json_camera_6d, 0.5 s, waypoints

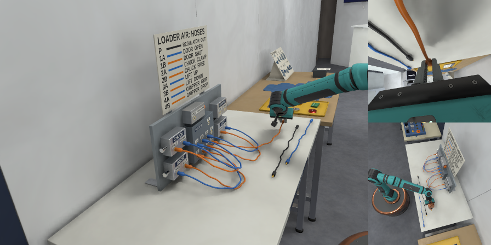R 541 -11 1549, 39 41 83, -88 -10 46, 13. Camera 650, -8 -93 -36
{"arm": {"position": [0.541, -0.011, 1.549], "rotation": [-0.272, 0.908, -0.319, -0.881, -0.102, 0.462], "gripper": 0.013}}

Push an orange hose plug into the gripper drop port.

{"arm": {"position": [0.435, -0.043, 1.488], "rotation": [0.148, 0.905, -0.400, -0.988, 0.120, -0.094], "gripper": 0.000}}
